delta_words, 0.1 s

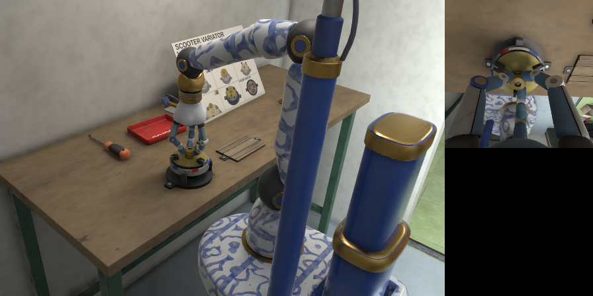R -60 578 985, 0 100 0, 92 0 38, 20, tips 0 -18 146, 15 5 145, -14 15 146. Base. Camera 667, 3 50 86, 100 -6 0

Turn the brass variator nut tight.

R left 1 up 1 near 2 cw 1 close 15t501525486i470497482m523466476 B500500500
